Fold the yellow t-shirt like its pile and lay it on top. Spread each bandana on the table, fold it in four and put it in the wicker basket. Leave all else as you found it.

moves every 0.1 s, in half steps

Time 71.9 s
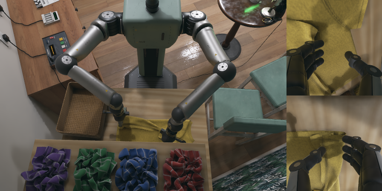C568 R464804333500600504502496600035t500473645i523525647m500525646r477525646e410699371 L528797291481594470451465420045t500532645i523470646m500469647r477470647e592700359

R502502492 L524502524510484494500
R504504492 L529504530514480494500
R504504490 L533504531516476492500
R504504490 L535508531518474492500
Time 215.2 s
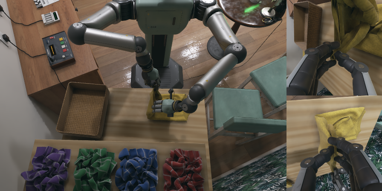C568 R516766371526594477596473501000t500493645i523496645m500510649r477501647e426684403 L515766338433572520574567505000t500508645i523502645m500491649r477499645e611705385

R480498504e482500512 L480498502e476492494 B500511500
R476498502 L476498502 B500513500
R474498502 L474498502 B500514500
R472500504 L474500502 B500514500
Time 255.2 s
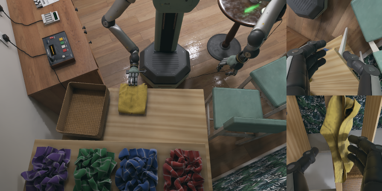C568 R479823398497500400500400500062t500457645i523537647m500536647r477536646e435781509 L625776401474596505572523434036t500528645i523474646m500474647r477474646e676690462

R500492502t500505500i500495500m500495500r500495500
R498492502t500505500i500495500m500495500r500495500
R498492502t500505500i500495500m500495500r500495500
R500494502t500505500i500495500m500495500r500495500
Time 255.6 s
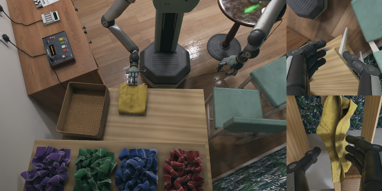C568 R479822398497500400500400500052t500462645i523531647m500531647r477531647e434780510 L625776401474596505572523434036t500528645i523474646m500474647r477474646e676690462

R500494502t500505500i500495500m500495500r500495500
R500492502t500505500i500495500m500495500r500495500
R500492500t500505500i500495500m500495500r500495500e496496492
R500492500t500505500i500495500m500495500r500495500
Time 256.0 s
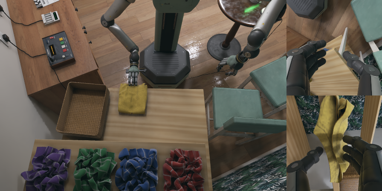C568 R479820398497500400500400500041t500467645i523526647m500525647r477525646e433779509 L625776401474596505572523434036t500528645i523474646m500474647r477474646e676690462

R500492502t500505500i500495500m500495500r500495500
R500492502t500505500i500495500m500495500r500495500
Rt500505500i500495500m500495500r500495500
R500494502t500505500i500495500m500495500r500495500
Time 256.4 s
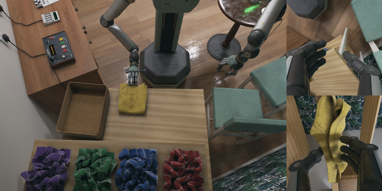C568 R479819398497500400500400500032t500471645i523521647m500521647r477521646e433779509 L625776401474596505572523434036t500528645i523474646m500474647r477474646e676690462

R500492502t500505500i500495500m500495500r500495500
R498492502t500505500i500495500m500495500r500495500
R500492502t500505500i500495500m500495500r500495500
R500492502t500505500i500495500m500495500r500495500
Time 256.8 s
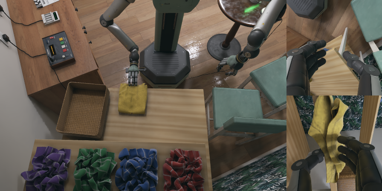C568 R479818398497500400500400500019t500477645i523515647m500514647r477514647e432778509 L625776401474596505572523434036t500528645i523474646m500474647r477474646e676690462

R500494500t500505500i500495500m500495500r500495500
R500494500t500505500i500495500m500495500r500495500
R500494502t500505500i500495500m500495500r500495500
Rt500505500i500495500m500495500r500495500
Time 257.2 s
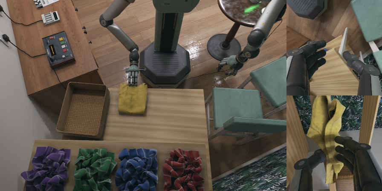C568 R479817398497500400500400500010t500482645i523510647m500510647r477510647e432778509 L625776401474596505572523434036t500528645i523474646m500474647r477474646e676690462

Rt500505500i500495500m500495500r500495500
Rt500505500i500495500m500494500r500495500
Rt500505500i500494500m500494500r500495500
Rt500506500r500495500
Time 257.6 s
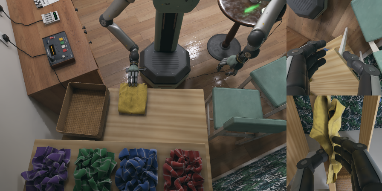C568 R479817398497500400500400500002t500486646i523504647m500505648r477504647e432778509 L625776401474596505572523434036t500528645i523474646m500474647r477474646e676690462

Rt500507499
Rt500505498i500498499m500494498r500498499
Rt500510496i500495498m500491496r500495498
Rt500514494i500493497m500489495r500493497
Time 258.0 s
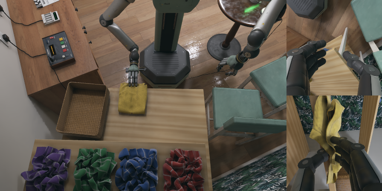C568 R479817398497500400500400500001t500487646i523500646m500505649r477501647e432778509 L625776401474596505572523434036t500528645i523474646m500474647r477474646e676690462

Rt500515493
hold
Rt500514494
Rm500488495
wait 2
R500494500
R500486500502500500500
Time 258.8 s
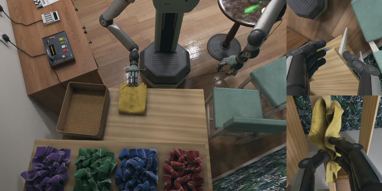C568 R479816398497500400500400500000t500488646i523497645m500506649r477498646e432778509 L625776401474596505572523434036t500528645i523474646m500474647r477474646e676690462

R498476500504500500500
R498466498504500500500
R500456496504500500500
R500448494506500500500
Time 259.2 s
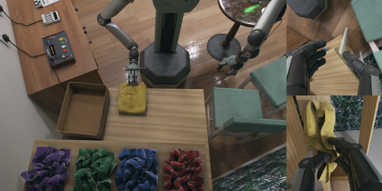C568 R479811398497503400500400497000t500488646i523496645m500506649r477496645e428774509 L625776401474596505572523434036t500528645i523474646m500474647r477474646e676690462

R500446492508500500500
R500446490508500500500
R500446486506500500500e478468482
R498444482506500500500e480468480
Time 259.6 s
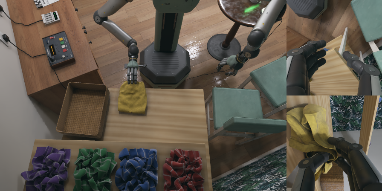C568 R479798394497509400500400491000t500489646i523495645m500507649r477495645e423767506 L625776401474596505572523434036t500528645i523474646m500474647r477474646e676690462

R498446480508500500500
R498448480508500500500
R498446480508500500500
R500446478508498500500
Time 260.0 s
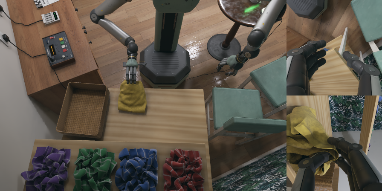C568 R478787389497515401500401485000t500489646i523495644m500507649r477495645e419761503 L625776401474596505572523434036t500528645i523474646m500474647r477474646e676690462

R498446480508498500500
R498446482508500500500
R498444484508500500500
R498442486510500500500
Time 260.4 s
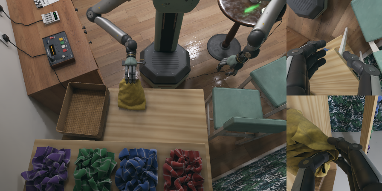C568 R478775384497521402500402479000t500489646i523495644m500507649r477495645e416754500 L625776401474596505572523434036t500528645i523474646m500474647r477474646e676690462

R498440486510500500500
R498440486508500500500
R496444490508498500500
R494450494510498500500
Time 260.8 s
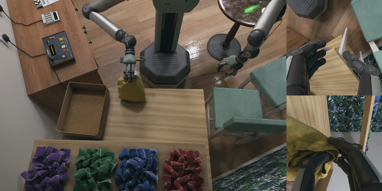C568 R477764381497527404499404473000t500489646i523495644m500507649r477495645e412743497 L625776401474596505572523434036t500528645i523474646m500474647r477474646e676690462

R490458506508500500500
R488466520506500500500
R487474532506500500500
R487478540506500500500
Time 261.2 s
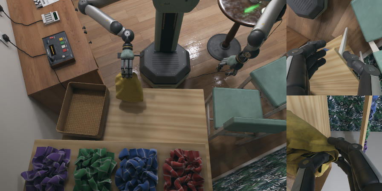C568 R474754384497532405499405468000t500489646i523495644m500507649r477495645e409734499 L625776401474596505572523434036t500528645i523474646m500474647r477474646e676690462

R489486538
R490490530
R494496518502500500500
R498498508
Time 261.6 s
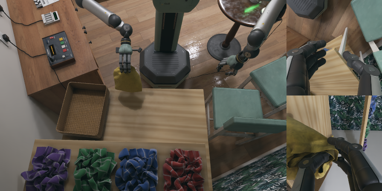C568 R472752390497534406499406466000t500489646i523495644m500507649r477495645e407726503 L625776401474596505572523434036t500528645i523474646m500474647r477474646e676690462

hold
hold
hold
hold
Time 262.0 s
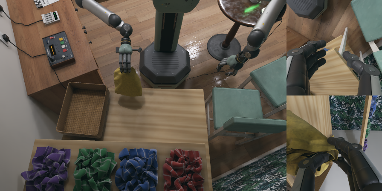C568 R472752390497534406499406466000t500489646i523495644m500507649r477495645e407726503 L625776401474596505572523434036t500528645i523474646m500474647r477474646e676690462

hold
hold
hold
hold
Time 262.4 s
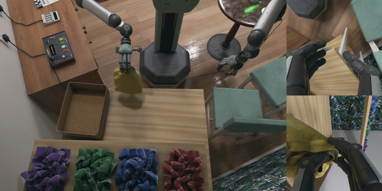C568 R472752390497534406499406466000t500489646i523495644m500507649r477495645e407726503 L625776401474596505572523434036t500528645i523474646m500474647r477474646e676690462

hold
hold
hold
hold
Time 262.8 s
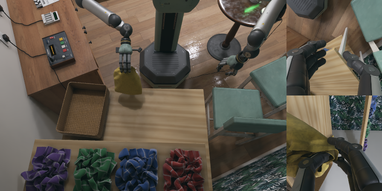C568 R472752390497534406499406466000t500489646i523495644m500507649r477495645e407726503 L625776401474596505572523434036t500528645i523474646m500474647r477474646e676690462

hold
hold
R506498500502500500500
R510498500
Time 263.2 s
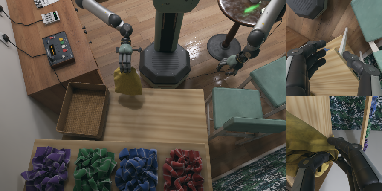C568 R473752390497535406499406465000t500489646i523495644m500507649r477495645e407727502 L625776401474596505572523434036t500528645i523474646m500474647r477474646e676690462

R516498498504500500500
R518498498508500500500
R522498494508500500500
R524498494510500500500
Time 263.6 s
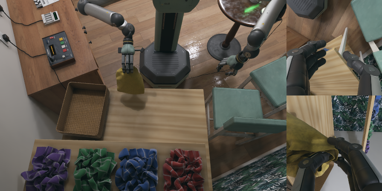C568 R477752389498539408499408461000t500489646i523495644m500507649r477495645e410733493 L625776401474596505572523434036t500528645i523474646m500474647r477474646e676690462

R526498494512500500500
R528496492512500500500e539506413
R528498492512502502500e535486415
R526496492512502502500e527456428
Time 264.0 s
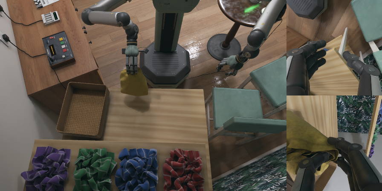C568 R483752387498547412499412453000t500489646i523495644m500507649r477495645e417735475 L625776401474597505572523434036t500528645i523474646m500474647r477474646e676690462

R526498492514500500500e519426446
R524500492516500500500e517412456
R526502492516502500500e521420456
R526508492516502500500e525442462 Le498500498
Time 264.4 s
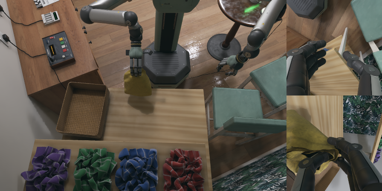C568 R489753385498556417498417444000t500489646i523495644m500507649r477495645e422718465 L625776401474596505572523434036t500528645i523474646m500474647r477474646e676690462

R526516492516500500500e527460468
R522520492516500500500e526472470
R516516488514500500500e522474476
R512520484512500500500e518480482
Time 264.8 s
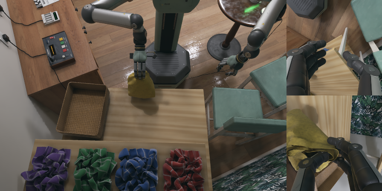C568 R494757382497565424498424435000t500489646i523495644m500507649r477495645e427710458 L625776401474596505572523434036t500528645i523474646m500474647r477474646e676690463

R510520476510500500500e514480488
R505522468510500500500e514482488
R503520462508500500500e514488488
R501516460506498498500
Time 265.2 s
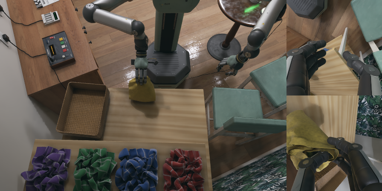C568 R496763375497571429498429429000t500489646i523495644m500507649r477495645e430706455 L625776401474596505572523434036t500528645i523474646m500474647r477474646e676690463

R499510460504498500500
R499508460504500500500
R497506460
R497504460
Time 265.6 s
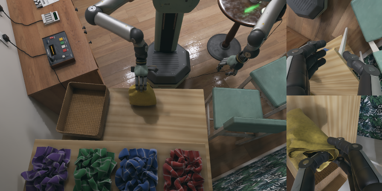C568 R495765365498573432498432427000t500489646i523495644m500507649r477495645e433708452 L625776401474596505572523434036t500528645i523474646m500474647r477474646e676690463

R499504458502500500500
R499504456
R499504458
R497506462500500500500
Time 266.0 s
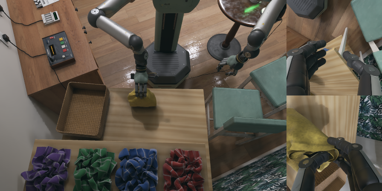C568 R495767355498574433498433426000t500489646i523495644m500507649r477495645e437709448 L625776401474596505572523434036t500528645i523474646m500474647r477474646e676690463

R497508462502500500500
R499510462
R499514464502500500500
R497520464
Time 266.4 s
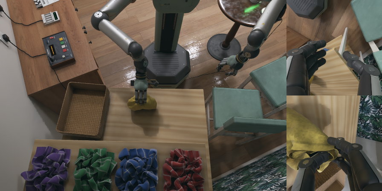C568 R495770347498575434498434425000t500489646i523495644m500507649r477495645e442711445 L625776401474596505572523434036t500528645i523474646m500474647r477474646e676690463

R497524466
R497526468500500500500
R499526468502500500500
R500528470
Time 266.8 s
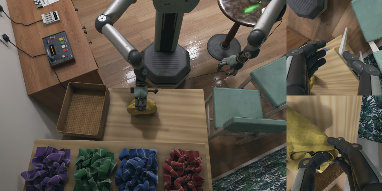C568 R495776339498576435498435424000t500489646i523495644m500507649r477495645e447714441 L625776401474596505572523434036t500528645i523474646m500474647r477474646e676690463

R500528472
R498528472502500500500
R498530474
R500532476502500498500
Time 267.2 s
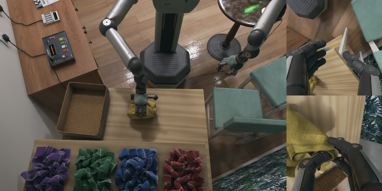C568 R495783332498577437498436423000t500489646i523495644m500507649r477495645e452717438 L625776401474596505572523434036t500528645i523474646m500474647r477474646e676690463

R498534478
R500534478
R498536480502500500500
R498536482e538514485
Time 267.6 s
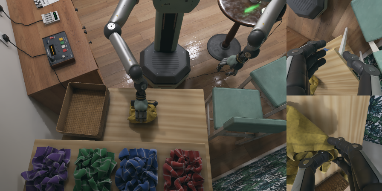C568 R495792327498578438497438422000t500489646i523495644m500507649r477495645e458721436 L625776401474596505572523434036t500528645i523474646m500474647r477474646e676690463

R498538486502500500500e532514489
R500536488502500500500
R500536490
R498532492502500500500
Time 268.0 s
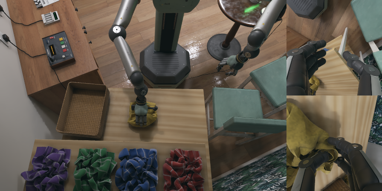C568 R494801323498579439498439421000t500489646i523495644m500507649r477495645e464724434 L625776401474596505572523434036t500528645i523474646m500474647r477474646e676690463

R498528494
R498526496502500500500
R500522498
R500518498
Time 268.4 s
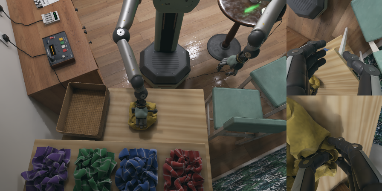C568 R494806322498580441498441420000t500489646i523495644m500507649r477495645e468728433 L625776401474596505572523434036t500528645i523474646m500474647r477474646e676690463

R498516500500500500500
R498512502502500500500
R498508502
hold
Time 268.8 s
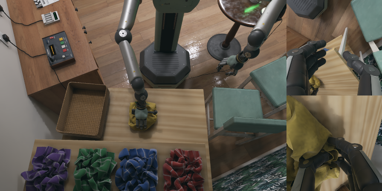C568 R494810321498581441498441419000t500489646i523495644m500507649r477495645e471729432 L625776401474596505572523434036t500528645i523474646m500474647r477474646e676690463

hold
hold
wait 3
R498498506
hold
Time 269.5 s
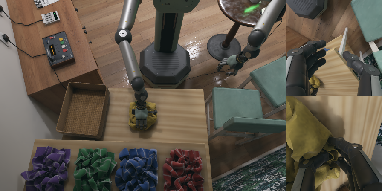C568 R494810322498581441498441419000t500489646i523495644m500507649r477495645e471729433 L625776401474596505572523434036t500528645i523474646m500474647r477474646e676690463

hold
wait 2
R500498504 B501499500
R500498506
R500500508 B502499500
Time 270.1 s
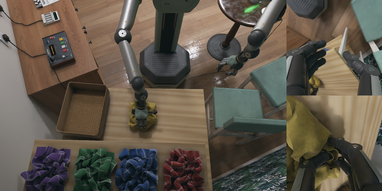C568 R494810322498581441498441419000t500489646i523495644m500507649r477495645e470729432 L625776401474596505572523434036t500528645i523474646m500474647r477474646e676690462

R502500510 B503498500
R504498510 B504497500
R504500510 B505497500
R506500512 B505497500
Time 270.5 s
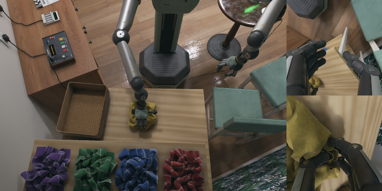C568 R494810322498581441498441419000t500489646i523495644m500507649r477495645e467729431 L623776399474596505572523434036t500528645i523474646m500474647r477474646e675690461

R508498514 B506496500
R508498518 B506495500
R508500518 B507495500
R508500518 B508495500
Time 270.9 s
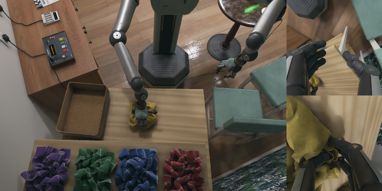C568 R494810322498581441498441419000t500489646i523495644m500507649r477495645e462730429 L621776396474596505572523434036t500528645i523474646m500474647r477474646e673690458

R510498518 B509494500
R512500520e496496500 B509493500
R512500522 B509493499
R512498524 B510493499
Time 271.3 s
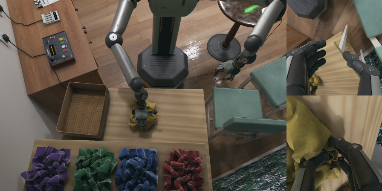C568 R494810322498581441498441419000t500489646i523495644m500507649r477495645e457729426 L619776393474596505572523434036t500528645i523474646m500474647r477474646e670690454

R514500526 B511493500
R516500524 B511493500
R516500524 B512492500
R514500526 B512491500
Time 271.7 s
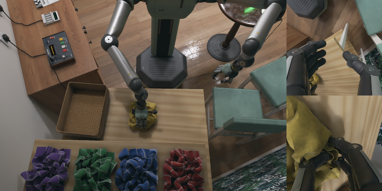C568 R495810322498581441498441419000t500489646i523495644m500507649r477495645e451729422 L615776387474596505572523434036t500528645i523474646m500474647r477474646e667690449

R516498528 B512491500
R516498528 B513491499
R518500528 B514491499
R519502528 B513491500
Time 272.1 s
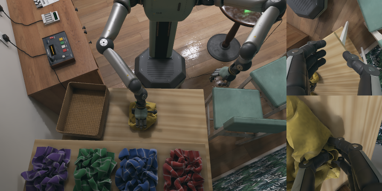C568 R494810322498581441497441419000t500489646i523495644m500507649r477495645e445730418 L611776383474596505572523434036t500528645i523474646m500474647r477474646e662690443

R519500530 B513491500
R519498530e500500500 B514491500
R519498530e502494498 B514490500
R519500530e500502500 B514490500
